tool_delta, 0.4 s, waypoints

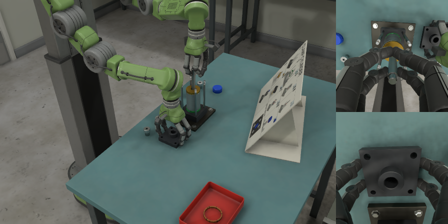R -28 918 1051, 0 100 0, -81 0 59, 81, tips 19 -50 147, 18 47 147, -18 47 146, -18 -49 146. L 72 716 1174, 0 100 0, -57 0 -82, 0, tips 18 5 145, 18 -4 145, -18 -10 146, -18 14 146. Base. Camera 935, -3 61 79, 100 5 0

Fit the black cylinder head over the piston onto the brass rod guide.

R500499500500500498482t500527497i500458490m500457490r500545490 L499500525500500500500t500477485i500534476m500537475r500463476 B500500500
